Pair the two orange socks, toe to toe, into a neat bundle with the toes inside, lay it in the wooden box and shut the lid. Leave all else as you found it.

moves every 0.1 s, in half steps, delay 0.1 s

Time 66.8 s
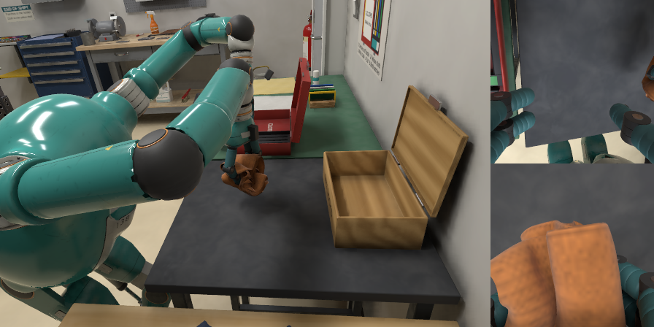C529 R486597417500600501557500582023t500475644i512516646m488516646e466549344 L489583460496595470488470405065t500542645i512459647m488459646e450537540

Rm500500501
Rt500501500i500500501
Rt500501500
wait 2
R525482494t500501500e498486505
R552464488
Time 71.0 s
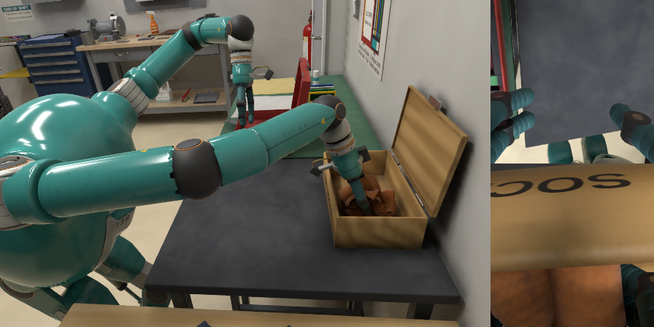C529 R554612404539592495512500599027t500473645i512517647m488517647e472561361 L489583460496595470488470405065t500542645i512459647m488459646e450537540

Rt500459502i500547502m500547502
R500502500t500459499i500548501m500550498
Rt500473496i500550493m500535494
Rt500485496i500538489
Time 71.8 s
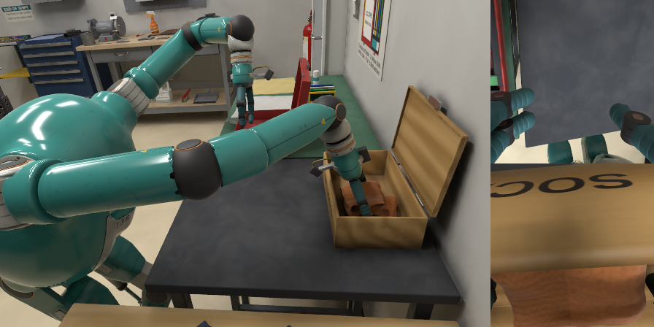C529 R554612404539592495512500599126t500424645i512584642m488574646e472561360 L489583460496595471488470405065t500542645i512459647m488459646e450537540

R497462501
R493442501i500497501
R488426503
R483418503e492452498 Le501500498
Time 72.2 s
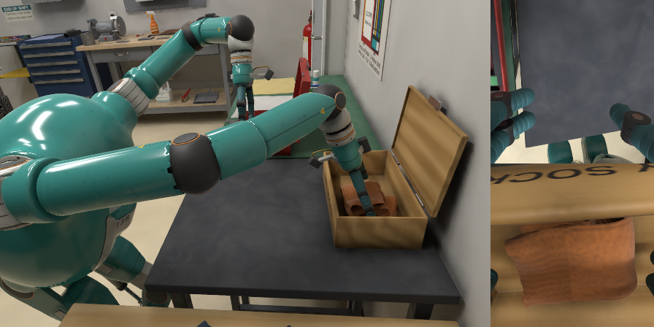C529 R553605404539592495512500599126t500425645i512575646m488574646e471558360 L489583460496595470488470405065t500542645i512459647m488459646e450537540

R479420503e488448497
R474428504e490460493
R479450503e494474495
hold
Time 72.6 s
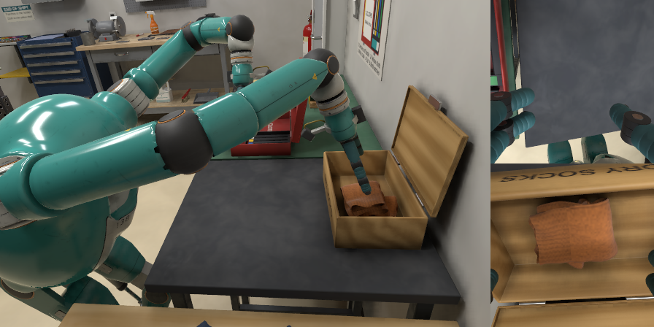C529 R549590404539592495512500599126t500425646i512574647m488574646e469548359 L489583460496595470488470405065t500542645i512459647m488459646e450537540

R500498500
hold
Rt500501500i500499500m500498500
R502494496506508496500t500509500i500491500m500490500
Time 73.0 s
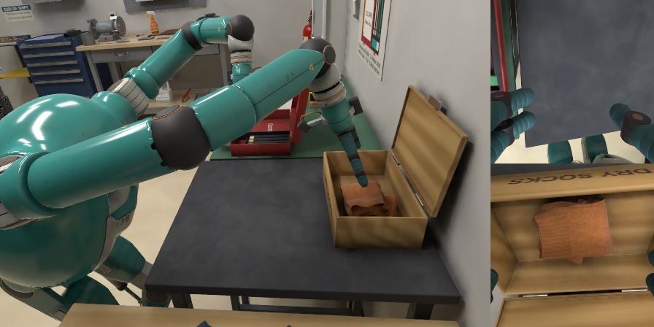C529 R548585405539592495512500599126t500425646i512574647m488574646e469547359 L489583460496595471488470405065t500542645i512459647m488459646e450537540

R506484492515518491500t500512500i500488500m500487500
R508478488519524487500t500511500i500489500m500488500
R509478489520526485500t500509500i500489500m500489500
R509478491523526484500t500507500i500489500m500488500
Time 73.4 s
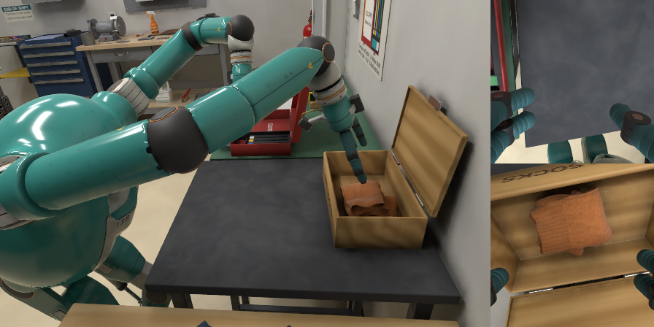C529 R549582403544590499523490597109t500436646i512562647m488561647e468546355 L489583460496595470488470405065t500542645i512459647m488459646e450537540

R509478489523526484500t500506500i500489500m500488500
R508476488522526486500t500506500i500489500m500488500
R509476489522526486500t500507500i500489500m500488500
R511478490522526486500t500507500i500489500m500488500
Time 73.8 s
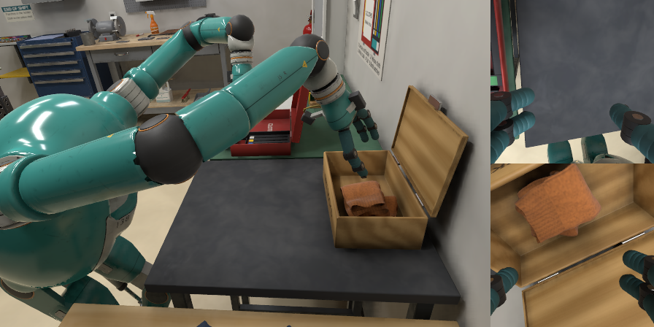C529 R551577401553584504539471588088t500444646i512550647m488548647e466546348 L489583460496595470488470405065t500542645i512459647m488459646e450537540

R512478488520526485500t500508500i500489500m500488500
R514478489520526485500t500509500i500488500m500488500
R517476488522526486500t500509500i500488500m500488500e493492486
R517478488522526486500t500509500i500488500m500490500
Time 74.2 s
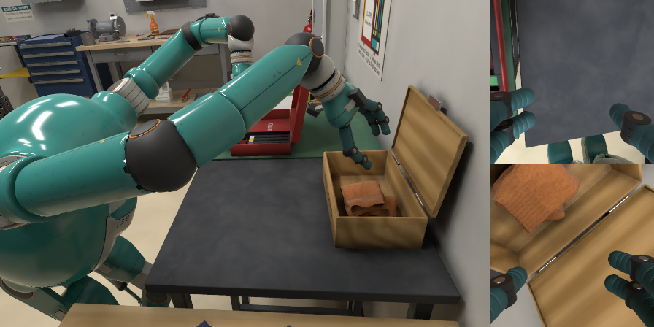C529 R554572399563578506550453573066t500453646i512538647m488535647e465546343 L489583460496595470488470405065t500542645i512459647m488459646e450537540

R518476489522526486500t500509500i500494500m500495500
R521478488520528485500t500511500i500494500m500496500
R523478488520528485500t500512500
R523478488521526483500t500501499i500497499
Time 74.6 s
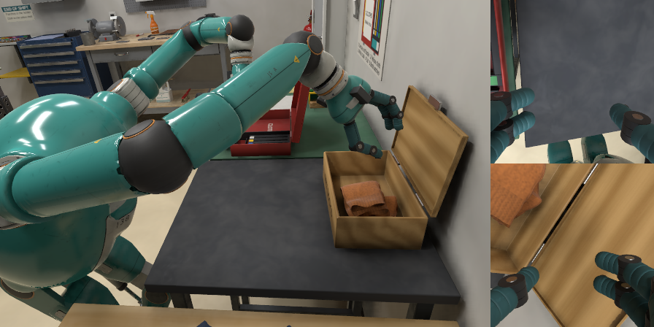C529 R557568397570571506557439555048t500462646i512528647m488526647e464545342 L489583460496595470488470405065t500542645i512459647m488459646e450537540

R526478487523526484500t500509497i500491498m500492498
R526478486522526486500t500505500i500499500m500499500
R527478488520526485500t500510498i500495499m500494499
R527478488520526485500t500517496i500490497m500490497
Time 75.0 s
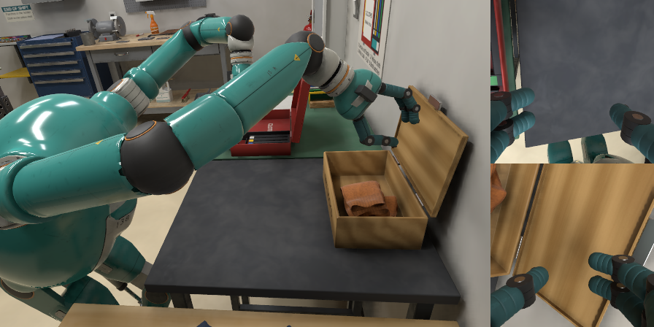C529 R563562394578563502559426532034t500471645i512522646m488522646e465545342 L489583460496595471488470405065t500542645i512459647m488459646e450537540

R527478488520526485500t500500501i500503500m500503500
R527478488520526485500t500496502i500505501m500506501
R527478488521526483500
R520482494517520488500
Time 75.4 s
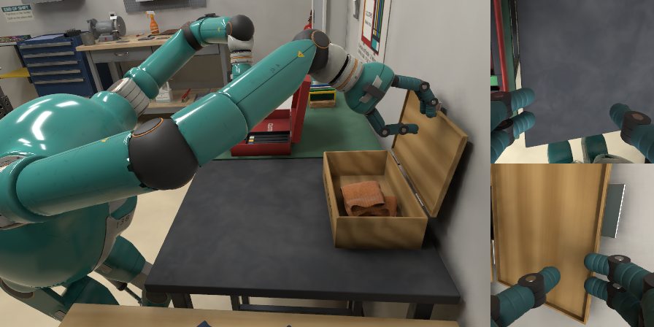C529 R570557391584554495554416506024t500478645i512521646m488520645e466546346 L489583460496595471488470405065t500542645i512459647m488459646e450537540

hold
hold
hold
R503504499
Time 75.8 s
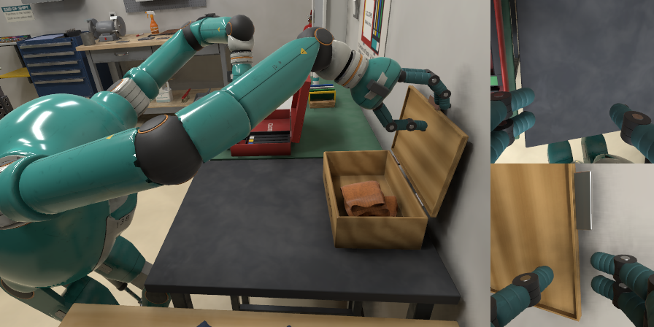C529 R572554391586550491550413495032t500475646i512524646m488524646e467546348 L489583460496595471488470405065t500542645i512459647m488459646e450537540

R512514503500498500500
R519524507
R516526503500498500500
R509524500e504504502
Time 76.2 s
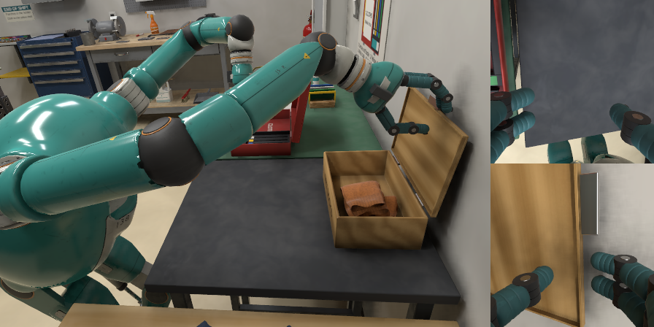C529 R574557391586550492550413495032t500475646i512524646m488524646e467548350 L489583460496595471488470405065t500542645i512459647m488459646e450537540

R503522499
R497518501
R488516501
R477510503m500497500
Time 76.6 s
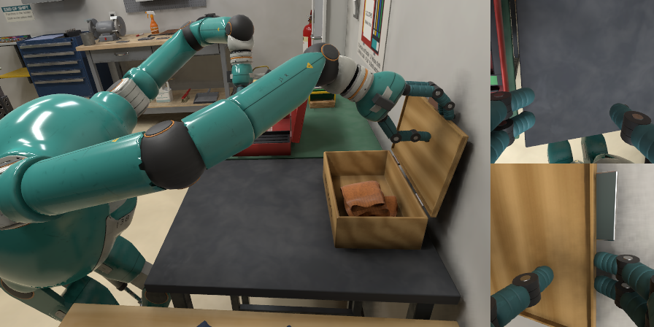C529 R575561392587549493549413495035t500475646i512527647m488527647e468549349 L488583460496595470488470405065t500542645i512459647m488459646e450537540

R463508505i500494499m500494499
R451508506i500493499m500493499
R444510507i500492499m500492499
R444510507i500491499m500491499
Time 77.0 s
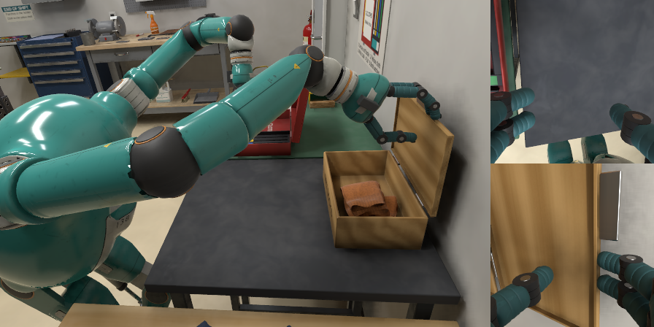C529 R569561392587549493549413495037t500475646i512529647m488529647e466548343 L488583460496595470488470405065t500542645i512459647m488459646e450537540

R460498506
R484484501i500492499m500492499
R513482500i500495499m500495499e499482513
R530490496i500501500m500501500e504492520
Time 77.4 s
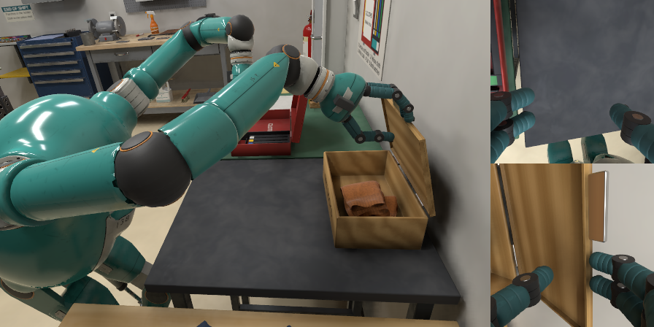C529 R560560393587549493549413495030t500475646i512522646m488522647e464547338 L489583460496595470488470405065t500542645i512459647m488459646e450537540

R526514496i500504500m500504500
R512538499
R479542502m500503500
R449538505
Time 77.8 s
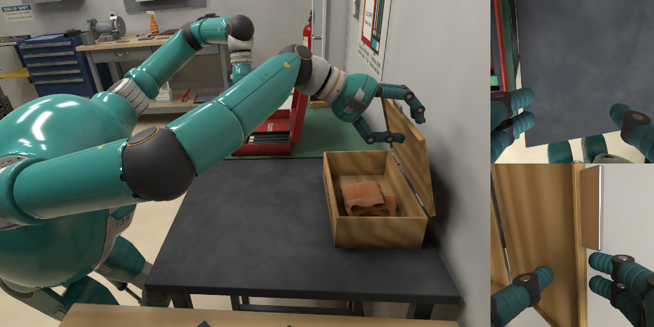C529 R564562393586550493550413495031t500475646i512523646m488523646e465548341 L489583460496595471488470405065t500542645i512459647m488459646e450537540

R430538508i500501500
R425538510e485504465
R438530511e490502478
R456520515e495498491
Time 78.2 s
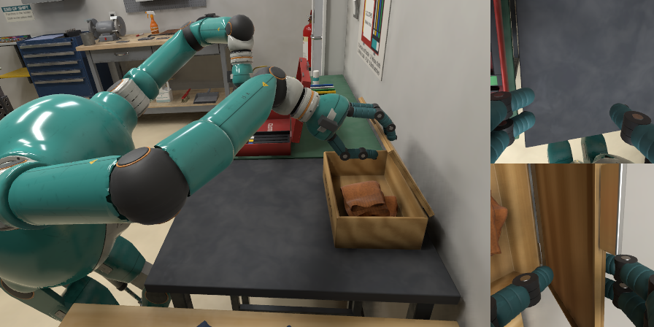C529 R551570394587550493549413495032t500475646i512525646m488524646e462550333 L489583460496595470488470405065t500542645i512459647m488459646e450537540

R466526526
R470536537
R468544545
R467542544
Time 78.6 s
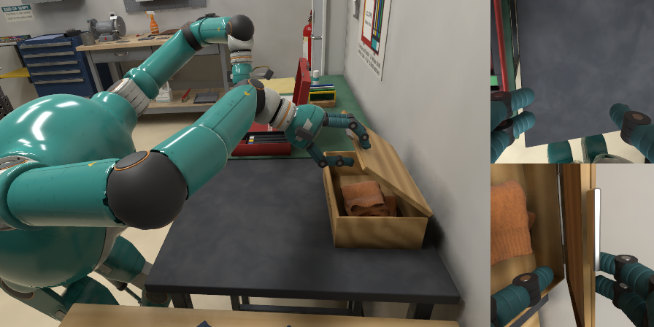C529 R542576399586550493549413495032t500475646i512525646m488524646e463551333 L489583460496595470488470405065t500542645i512459647m488459646e450537540

R465538539
R465532533498500499500
R471534520
R481536507
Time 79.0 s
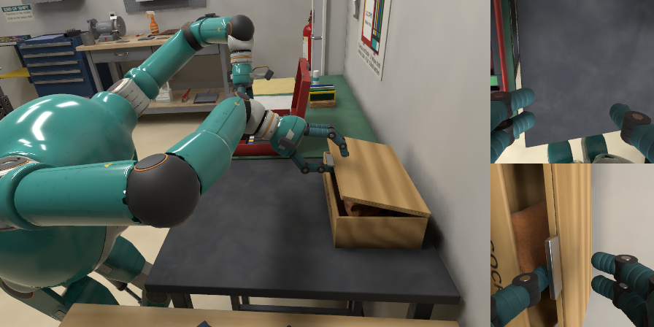C529 R535585407587550493549413496033t500474646i512525646m488524646e466555338 L489583460496595471488470405065t500542645i512459647m488459646e450537540

R490534502e503510503 L500500500
R495530502
R496528500
R496526500
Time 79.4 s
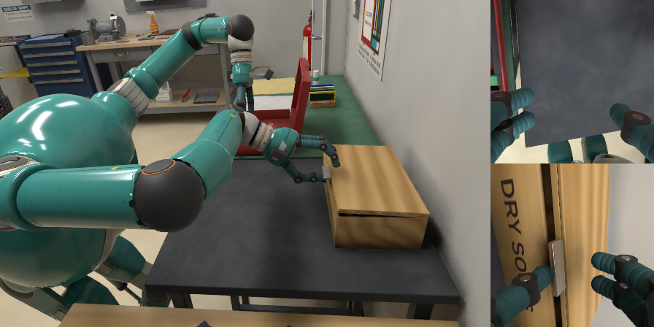C529 R532591408587549492549413496033t500474646i512525646m488524646e466558338 L489583460496595471488470405065t500542645i512459647m488459646e450537540

R498514499
R500504500
hold
hold
R472500503t500492500i500508500m500508500
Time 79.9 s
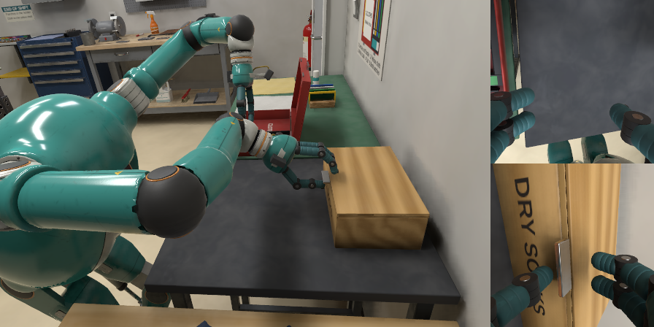C529 R532595408587550493549413496033t500474646i512525646m488524646e467560338 L489583460496595471488470405065t500542645i512459647m488459646e450537540

R443498505501500503500t500484500i500516500m500517500
R425480496501500512500e491474487
R425458486503502521500
R434440476505502528500i500505500
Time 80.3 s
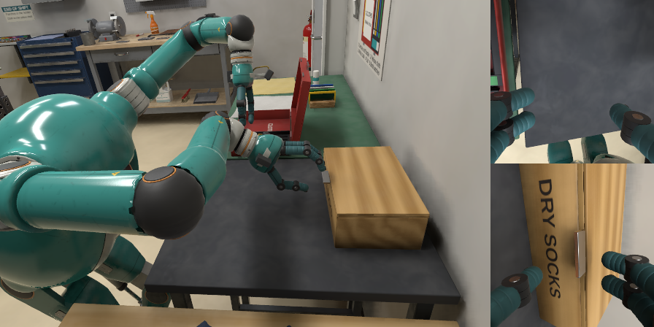C529 R524595408586551493551414495051t500465646i512534647m488534647e466558336 L489583460496595470488470405065t500542645i512459647m488459646e450537540

R447436471503500532500
R460442473504500530500
R471454478504500524500t500499500
R483472488502500514500
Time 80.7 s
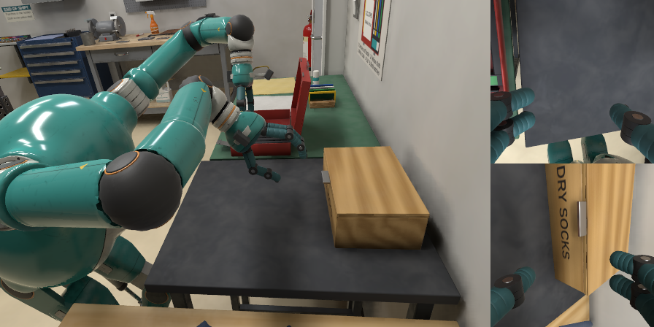C529 R509582402572569494569428494065t500459646i512541647m488541646e461549330 L488583460496595470488470405065t500542645i512459647m488459646e450537540

hold
hold
hold
hold
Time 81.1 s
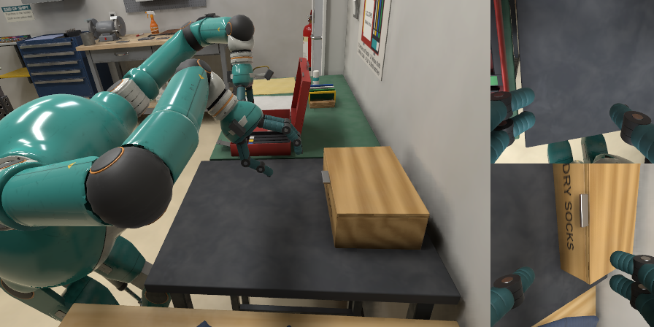C529 R507579400568573495573432493065t500458646i512541647m488541646e459547329 L489583460496595470488470405065t500542645i512459647m488459646e450537540

hold
hold
hold
hold
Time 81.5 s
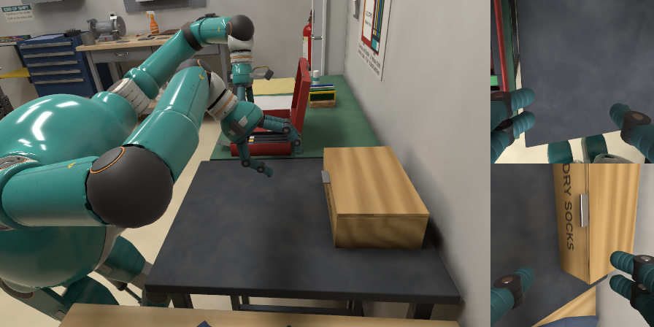C529 R507579400568573494573432493065t500458646i512541647m488541646e459547329 L489583460496595470488470405065t500542645i512459647m488459646e450537540

hold
hold
hold
hold
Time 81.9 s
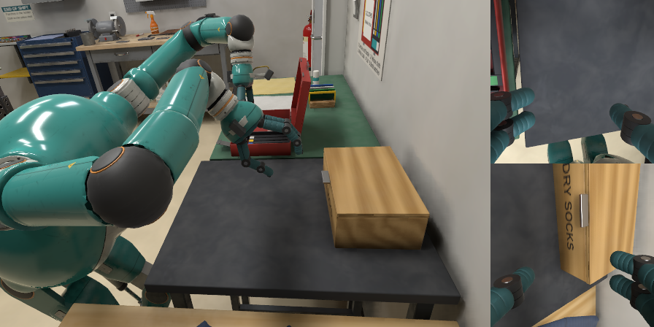C529 R507579400568573494573432493065t500458646i512541647m488541646e459547329 L489583460496595470488470405065t500542645i512459647m488459646e450537540

done
